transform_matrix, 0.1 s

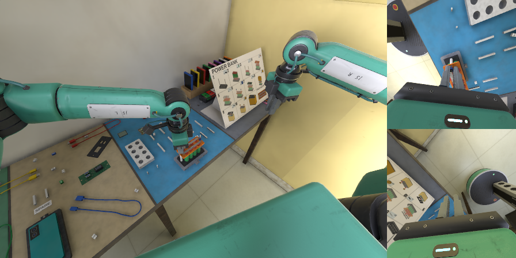R 437 -437 213, 0 0 -100, -99 14 0, 11. L 456 -91 101, 0 1 -100, 99 -14 0, 9. Base. Camera 130 -29 559, 65 -23 -73, -33 -94 0
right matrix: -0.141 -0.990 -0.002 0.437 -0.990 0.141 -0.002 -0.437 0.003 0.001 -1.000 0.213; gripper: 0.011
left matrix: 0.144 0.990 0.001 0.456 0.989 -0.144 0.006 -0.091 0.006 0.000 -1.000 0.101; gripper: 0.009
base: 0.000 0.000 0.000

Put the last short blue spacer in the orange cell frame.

right matrix: -0.141 -0.990 -0.002 0.437 -0.990 0.141 -0.003 -0.437 0.004 0.002 -1.000 0.213
left matrix: 0.144 0.990 0.001 0.456 0.990 -0.144 0.005 -0.092 0.005 0.000 -1.000 0.092; gripper: 0.000
